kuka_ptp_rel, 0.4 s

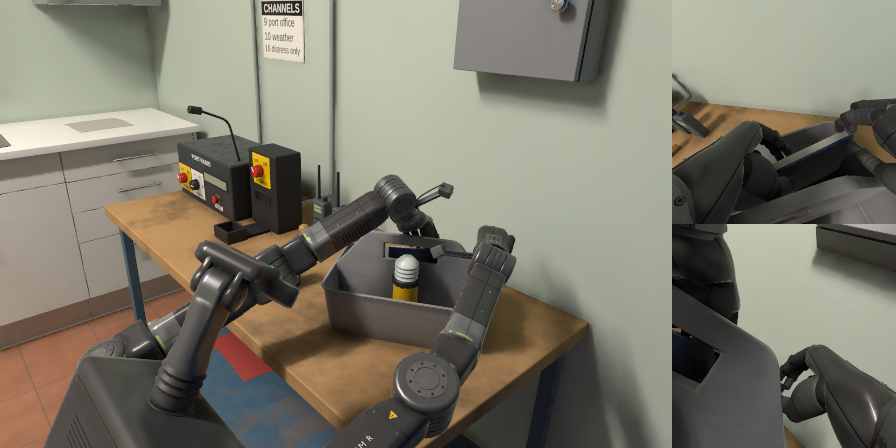R joints 133 3 -76 24 101 -33 -16, 914 -9 153, 52 37 -77, 68 37 64, 13, tips 15 34 124, 24 64 126, 6 60 124, -10 42 58, -22 41 53. L joints 140 -5 -58 17 45 -80 65, 853 79 140, 22 -33 -92, -79 -61 2, 23, tips 15 -27 124, 24 -66 126, 6 -66 125, -10 -41 63, -21 -39 58. Torso joints 8. Camera -3 -591 667, 59 71 -39, 77 -64 1

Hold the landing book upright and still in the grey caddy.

R: PTP_REL {A1 0.02, A2 0.04, A3 -0.03, A4 0.08, A5 -0.03, A6 0.00, A7 0.08}
R: GRIP(0.4)
R: SET_thumb({thumb_x 0.1, thumb_y -1.6, thumb_z 0.2})
R: SET_index({index_x -0.1, index_y 1.1, index_z 0.3})
R: SET_middle({middle_x 0.0, middle_y 1.4, middle_z 0.4})
R: SET_ring({ring_x 0.1, ring_y -1.3, ring_z 1.3})
R: SET_little({little_x 0.8, little_y -1.2, little_z 1.3})
L: PTP_REL {A1 1.20, A2 -0.72, A3 0.33, A4 -2.29, A5 0.17, A6 0.27, A7 -1.22}
L: GRIP(23.2)
L: SET_ring({ring_x -0.8, ring_y 0.2, ring_z 4.7})
L: SET_little({little_x -0.4, little_y -0.1, little_z 1.0})
